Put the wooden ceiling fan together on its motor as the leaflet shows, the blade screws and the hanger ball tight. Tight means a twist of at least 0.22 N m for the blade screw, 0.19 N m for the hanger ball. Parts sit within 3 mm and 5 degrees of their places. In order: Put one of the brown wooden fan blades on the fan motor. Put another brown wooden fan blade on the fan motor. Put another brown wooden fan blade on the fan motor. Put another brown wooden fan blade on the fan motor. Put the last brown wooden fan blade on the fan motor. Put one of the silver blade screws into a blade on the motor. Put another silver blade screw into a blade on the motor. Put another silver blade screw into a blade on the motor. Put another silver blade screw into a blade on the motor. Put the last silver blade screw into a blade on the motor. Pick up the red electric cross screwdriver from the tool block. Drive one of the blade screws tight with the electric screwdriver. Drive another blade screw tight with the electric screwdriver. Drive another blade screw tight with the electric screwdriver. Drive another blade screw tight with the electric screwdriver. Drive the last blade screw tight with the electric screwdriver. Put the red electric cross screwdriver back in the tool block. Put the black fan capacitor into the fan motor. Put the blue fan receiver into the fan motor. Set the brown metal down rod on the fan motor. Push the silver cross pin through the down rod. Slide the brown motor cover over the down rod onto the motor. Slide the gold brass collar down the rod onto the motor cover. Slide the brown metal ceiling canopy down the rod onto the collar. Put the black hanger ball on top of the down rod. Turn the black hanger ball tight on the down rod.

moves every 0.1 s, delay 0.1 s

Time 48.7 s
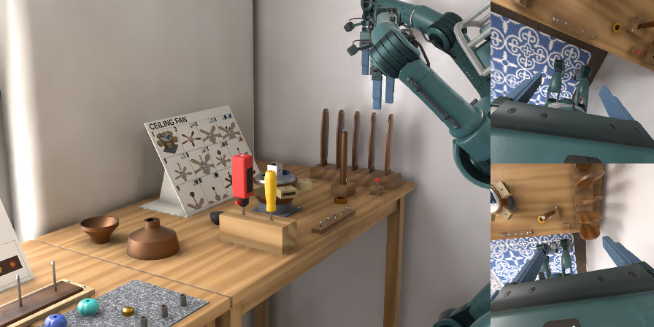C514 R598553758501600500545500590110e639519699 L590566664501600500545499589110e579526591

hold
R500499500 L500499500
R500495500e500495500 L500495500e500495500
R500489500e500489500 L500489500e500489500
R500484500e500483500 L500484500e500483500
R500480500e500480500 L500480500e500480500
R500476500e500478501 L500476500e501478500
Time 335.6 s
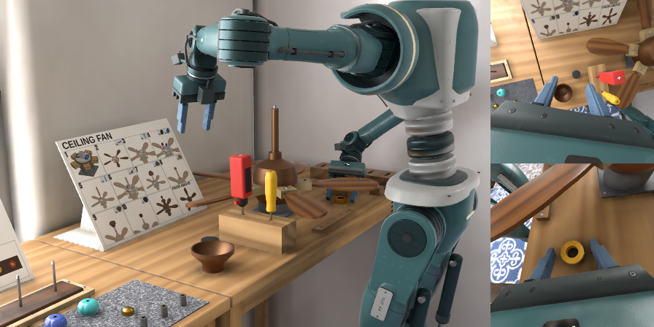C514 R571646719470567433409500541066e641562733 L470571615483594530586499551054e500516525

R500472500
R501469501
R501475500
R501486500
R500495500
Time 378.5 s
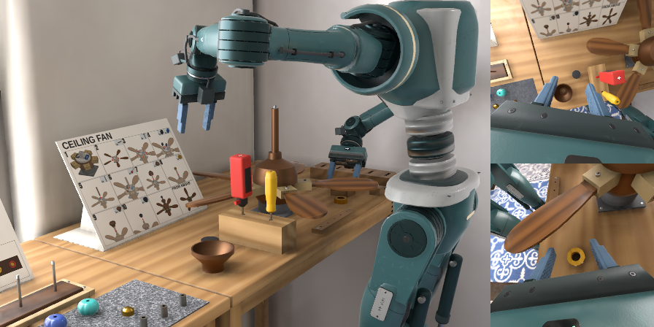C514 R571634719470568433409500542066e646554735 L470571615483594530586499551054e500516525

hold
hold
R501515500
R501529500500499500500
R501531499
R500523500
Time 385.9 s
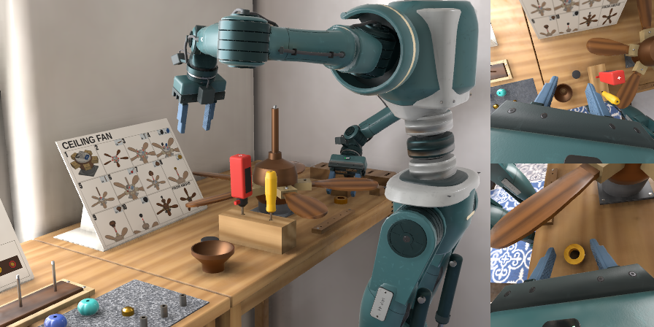C514 R571643719470567433409500541066e643559734 L470571615483594530586499551054e500516525

hold
hold
hold
R500486501
R500473501
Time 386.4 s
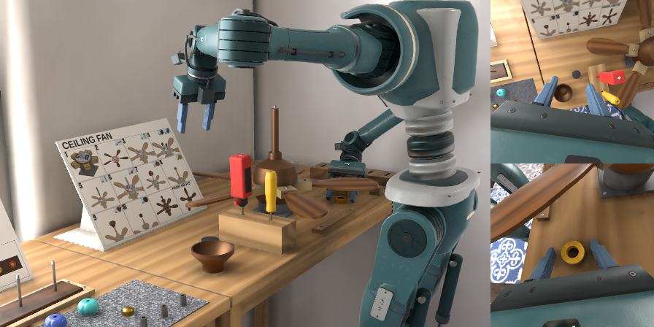C514 R571645719470568433409500541066e641561733 L470571615483594530586499551054e500516525

R501470501
R501475499
R500485500
hold
hold
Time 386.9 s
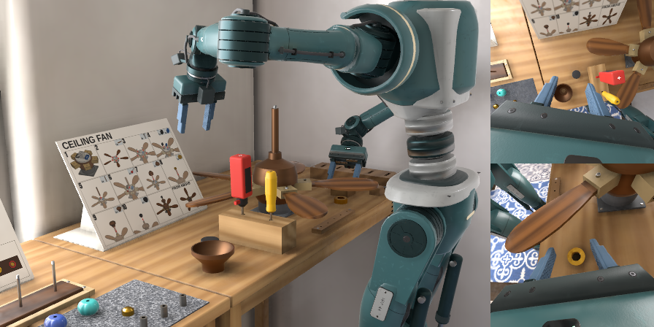C514 R571633719470568433409500541066e646554735 L470571615483594530586499551054e500516525

hold
hold
hold
R500501499
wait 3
R500514500
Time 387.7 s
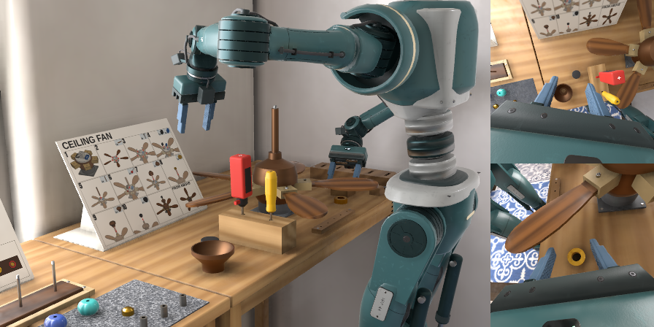C514 R571634719470568433409500541066e646554735 L470571615483594530586499551054e500516525

R500528501
R500531500
R500524500
R500513500501500500500e494505499
R500504500
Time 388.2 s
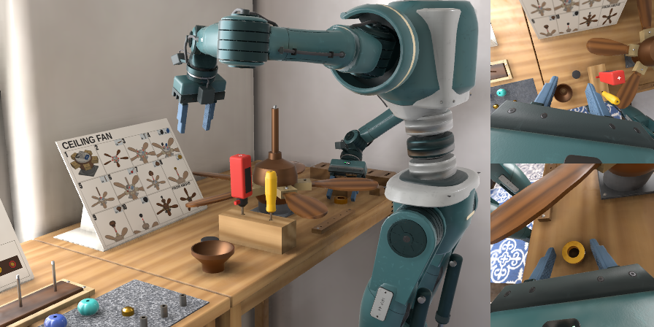C514 R571646719470567433409500541066e642561733 L470571615483594530586499551054e500516525

R500500501
hold
hold
hold
R500486500
R500472500
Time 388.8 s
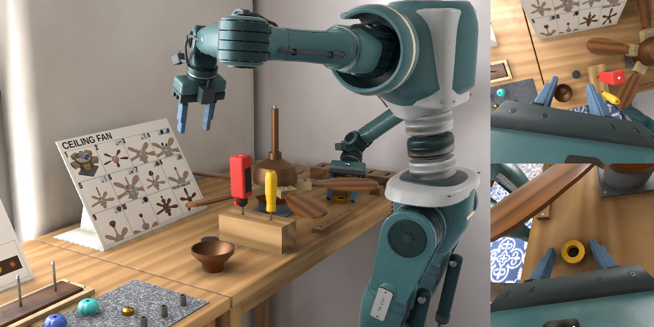C514 R571645719470568433409500541066e641561733 L470571615483594530586499551054e500516525

R500470500
R501476500
R500486500
R500494500
hold
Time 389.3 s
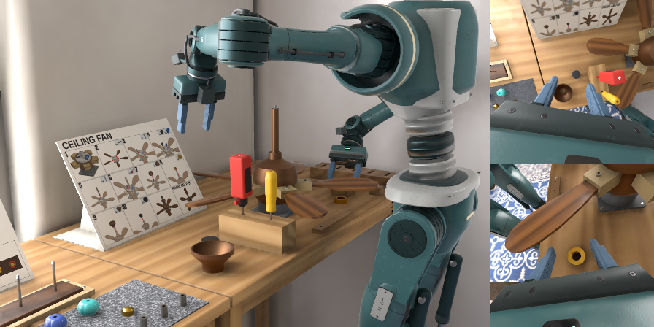C514 R571633719470568433409500541066e647553735 L470571615483594530586499551054e500516525

hold
R499515500
R498529500
R499532499
R500525500
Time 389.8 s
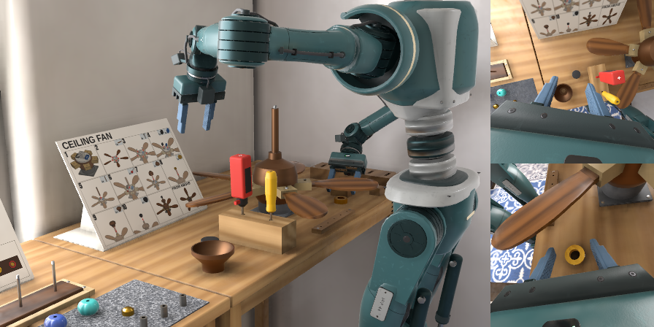C514 R571641719470568433409500541066e644557734 L470571615483594530586499551054e500516525

R500514500500500500500e493506498
R500504500
hold
hold
R500486500
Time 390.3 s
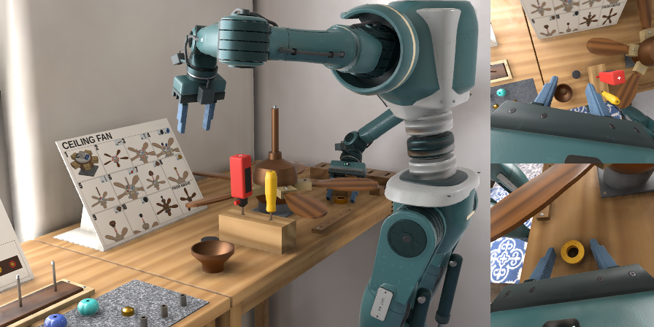C514 R571646719470568433409500541066e641561733 L470571615483594530586499551054e500516525

R500473500
R500469501
R500475500
R500485500
hold
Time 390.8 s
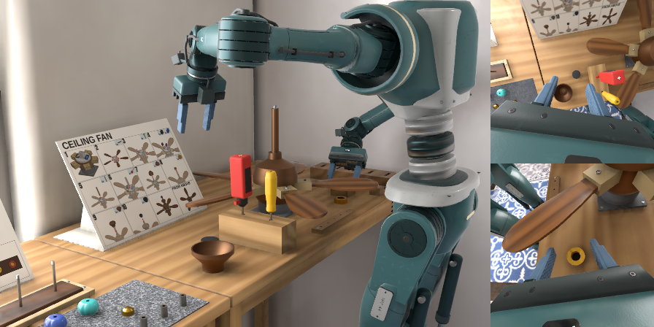C514 R571634719470568433409500541066e646554735 L470571615483594530586499551054e500516525

hold
hold
R500515499
R499529499
R499531499
R500524500
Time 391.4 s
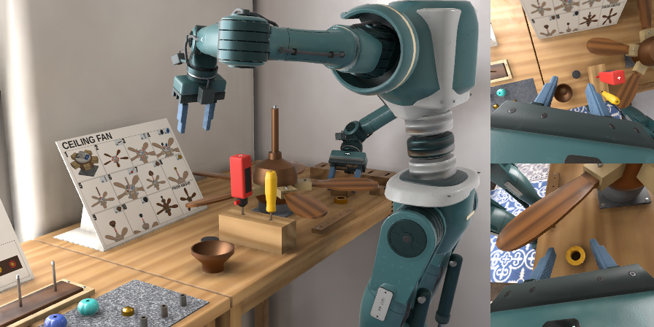C514 R571639719470568433409500541066e644558734 L470571615483594530586499551054e500516525

R501514500
hold
hold
hold
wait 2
R499499501
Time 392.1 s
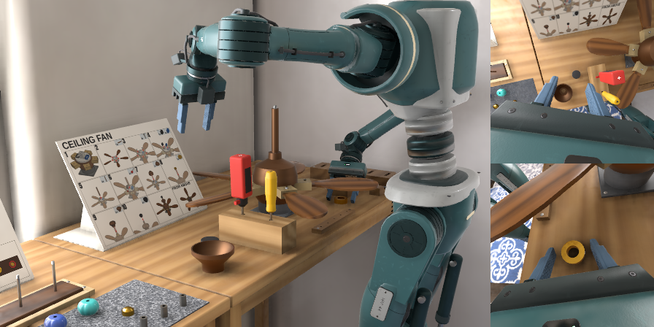C514 R571646719470568433409500541066e641562732 L470571615483594530586499551054e500516525

hold
hold
hold
R500486500e504489505
R500473500e509481508
R501470501
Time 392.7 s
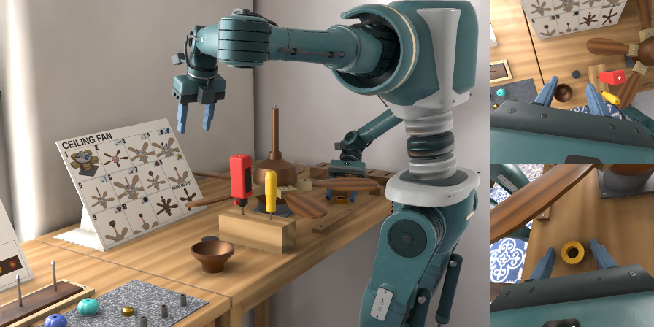C514 R570644719470568433409500541066e642560733 L470571615483594530586499551054e500516525

R501475499
R500485500
R500495500
hold
hold
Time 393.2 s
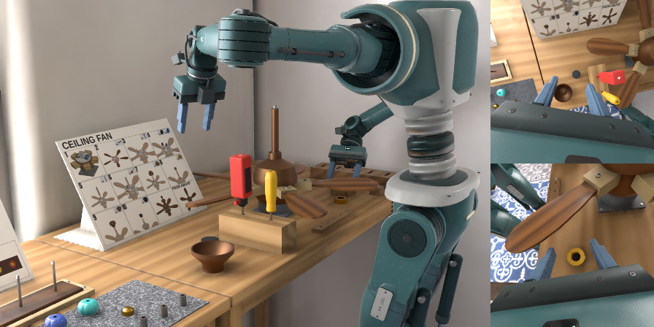C514 R571633719470568433409500541066e646553735 L470571615483594530586499551054e500516525

R500515500
R500529499
R500532499499499500500
R500524500
R500514500
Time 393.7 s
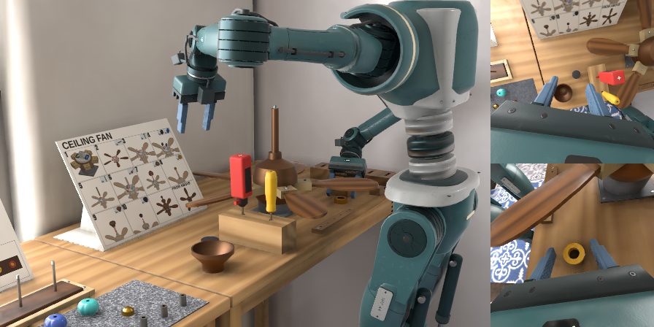C514 R571644719470567432409500541066e642559734 L470571615483594530586499551054e500516525

R500505500
hold
hold
R500486500
R500472500
R500470501
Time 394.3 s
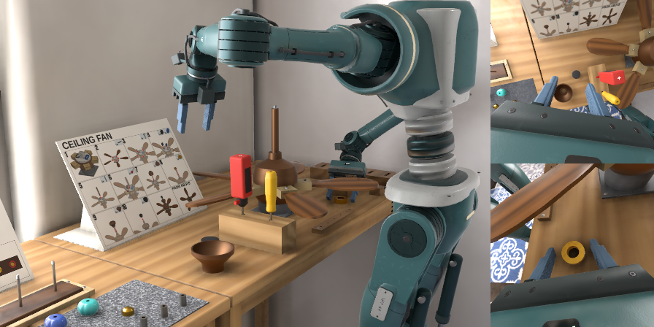C514 R571644719470567432409500541066e642560733 L470571615483594530586499551054e500516525

R500475501e509482506
R500485500500500500500
hold
hold
hold
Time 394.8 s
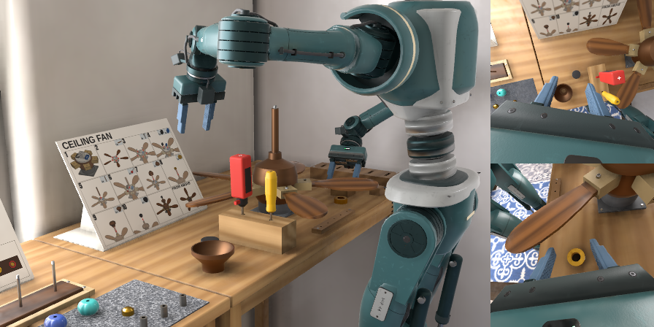C514 R571633719470568433409500541066e646553736 L470571615483594530586499551054e500516525

hold
R500515501
R500529501
R500531500
R500524500501501500500
R500513500
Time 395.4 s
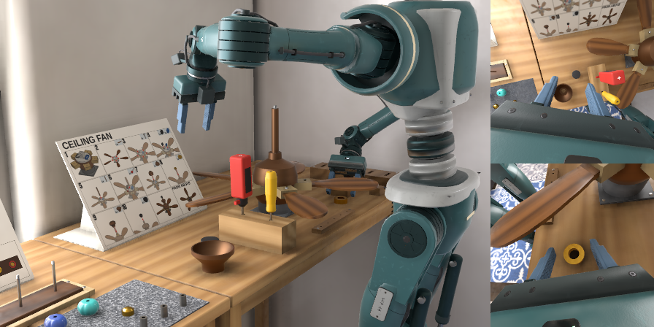C514 R571643719470567432409500541066e642559734 L470571615483594530586499551054e500516525

hold
R500501500
hold
R500500500500500500460
R500499500500500500460
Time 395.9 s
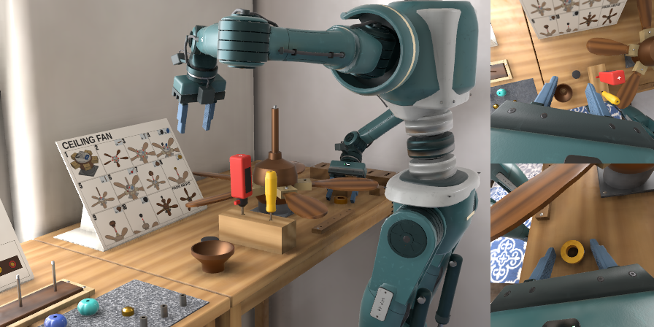C514 R571646719469568433409500541065e641561733 L470571615483594530586499551054e500516525

R500500500500500500460
R500500500500500500460
R500500500500500500460
R500500500500500500490
R500497500500500500490
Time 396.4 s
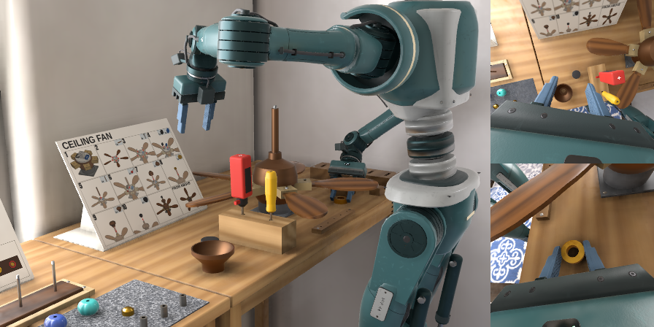C514 R571646719469568433409500541041e641561733 L470571615483594530586499551054e500516525

R500483500500500500490
R499466501
R494455504
R489451508499501500500e506475509
R484450511499502500500
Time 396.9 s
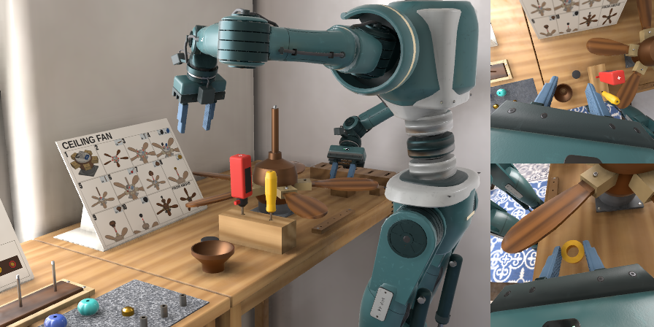C514 R569631720469568434409500542041e646555735 L470570615483594530586499551054e500516525

R481451511500503501500
R480450510500503501500
R479449509499503500500
R479450506499503500500
R478451502500503500500
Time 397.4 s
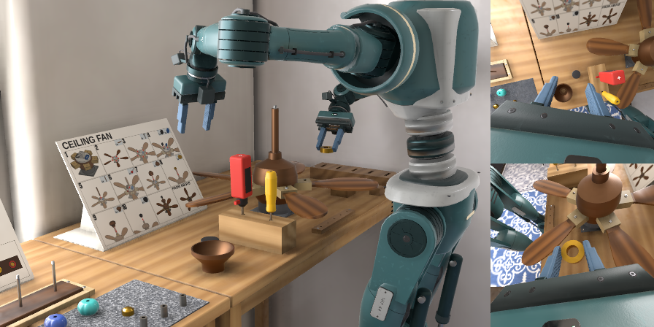C514 R559604726466568435411500546041e646545739 L470571615483594530586499551054e500516525

R478451497500504500500
R478451493500504501500e493488505
R477453489499504501500
R476454485499505501500
R475457479499506500500
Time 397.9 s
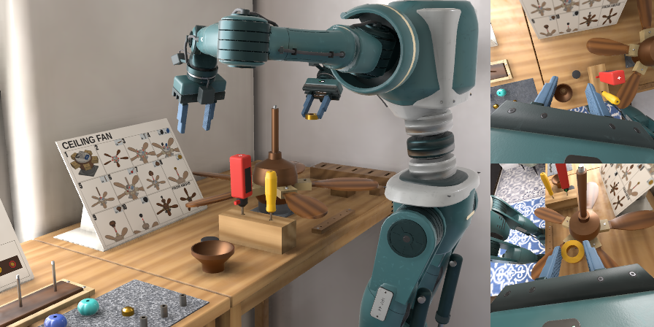C514 R547579722461568438415500553041e643539741 L470571615483594530586499551054e500516526

R473460475500507500500
R469466471500507500500
R467474469499507500500
R465483469499507500500e470500503
R464493472500508500500e469500502
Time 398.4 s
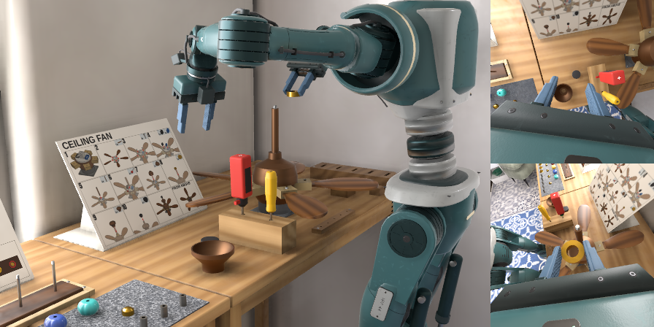C514 R531561707454568443422500563041e632538743 L470571615483594530586499551054e500516526

R468499478500507500500
R476503486500505500500
R487503493
R496501498
hold
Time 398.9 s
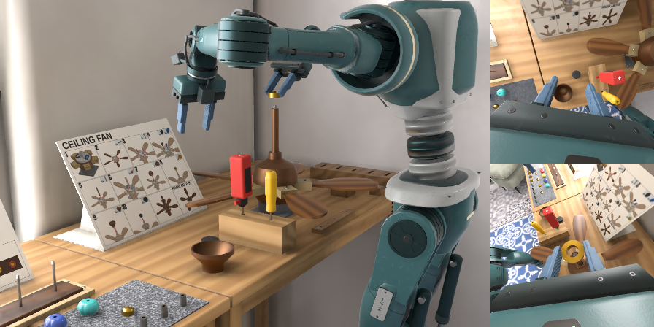C514 R519561698449568447428500570041e619539743 L470571615483594530586499551054e500516525

hold
L500500500
hold
R500504500
R500511500
R501515500
R501514500
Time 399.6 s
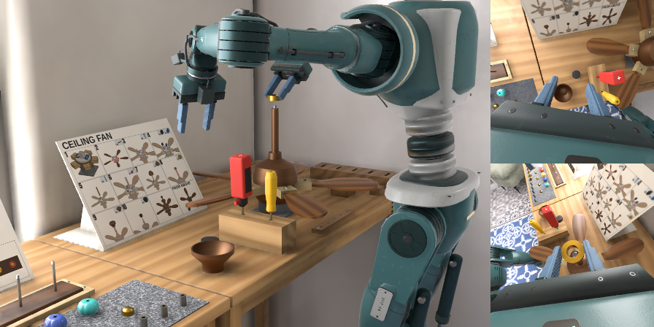C514 R519564699449568447428500569041e619540743 L470571615483594530586499551054e500516525

R501512500
R500509500
R500507501
R500509500
R500508500
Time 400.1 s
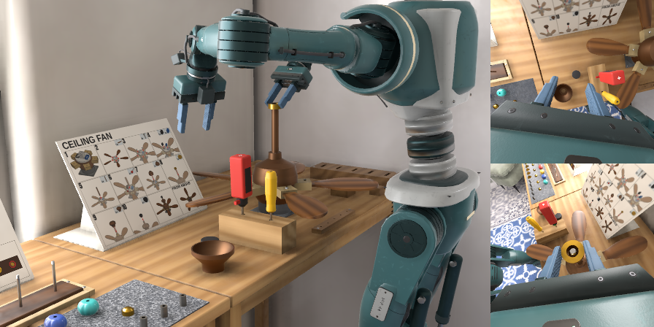C514 R519569699449568447428500569041e620542742 L470571615483594530586499551054e500516526

hold
R500500500
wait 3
R500513500
R500526500
R500535500
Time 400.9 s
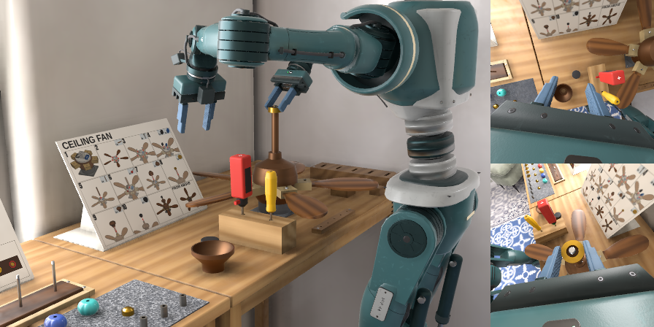C514 R519573699449568447428500570041e621544742 L470570615483594530586499551054e500516526

R500538501e502510497
R500539500
R500536500
R501531500
R500525500
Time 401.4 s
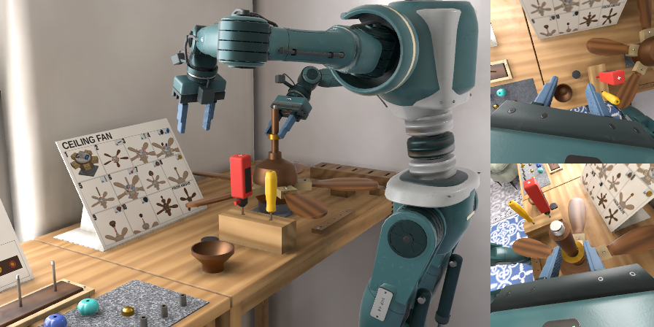C514 R519592699449568447428501569041e621551740 L470571615483594530586499551054e500516526

R500517500
R500512501
R500506500
hold
R501502500
